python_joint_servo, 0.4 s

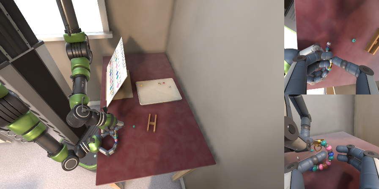R joints 14 -3 37 100 -85 -53, 433 -108 41, 91 42 -1, 42 -90 -6, 21, tips 0 -20 129, 12 18 130, -12 19 130. L joints -57 8 76 -52 -88 -89, 404 -67 75, 14 15 -98, 83 52 20, 0, tips 0 9 129, 12 -6 130, -12 -10 131. Torso joints 755. Base. Camera 625 -303 732, -20 61 -77, 94 35 2
right.servo_j([0.247, -0.046, 0.654, 1.744, -1.490, -0.924])
right.gripper.move(0.021)
right.move_thumb(0.000, -0.020, 0.129)
right.move_index(0.012, 0.018, 0.130)
right.move_middle(-0.012, 0.019, 0.130)
left.servo_j([-0.993, 0.140, 1.333, -0.899, -1.535, -1.546])
left.gripper.move(0.000)
left.move_thumb(0.000, 0.009, 0.129)
left.move_index(0.012, -0.006, 0.130)
left.move_middle(-0.012, -0.010, 0.131)
torso.move(0.755)
base.move(0.000, 0.000, 0.000)

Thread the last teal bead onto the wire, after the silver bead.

right.servo_j([0.246, -0.029, 0.644, 1.689, -1.509, -0.917])
right.gripper.move(0.022)
right.move_index(0.012, 0.018, 0.131)
left.servo_j([-0.989, 0.068, 1.421, -0.896, -1.484, -1.491])
left.move_thumb(0.000, 0.008, 0.129)
left.move_middle(-0.012, -0.006, 0.128)
